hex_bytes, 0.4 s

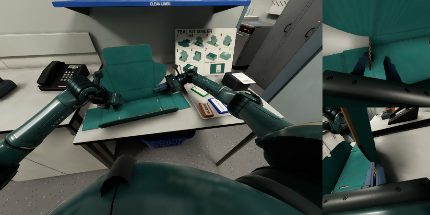R -29 362 490, -94 24 -25, -26 0 97, 3. L -219 364 384, 7 82 57, 99 0 -12, 40. Base. Head -17 46. Camera 416, 0 72 69, 100 0 0

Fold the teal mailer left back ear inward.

800800800800800800F879859688BF9D77F956FA38800800800800800
